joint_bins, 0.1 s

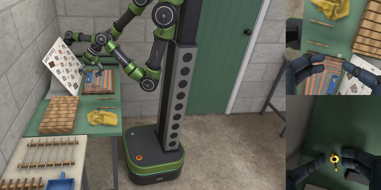R joints 31 34 54 34 -65 120, 647 -499 800, 0 0 -100, -94 -35 0, 29, tips 0 -24 129, 12 23 130, -12 23 131. L joints -27 2 132 -19 -97 -160, 444 76 979, 1 0 -100, 100 3 1, 33, tips 0 25 129, 12 -24 131, -12 -24 130. Torso joints 622. Base. Camera 437 1182 1583, -22 -80 -56, -97 24 5

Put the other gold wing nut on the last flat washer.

128 128 128 128 128 128 44 128 129 128 128 126 128 128 126 128 128 128 128 128 128 128 66 128 128 128 128 128 128 128 128 128 128 128 128 128
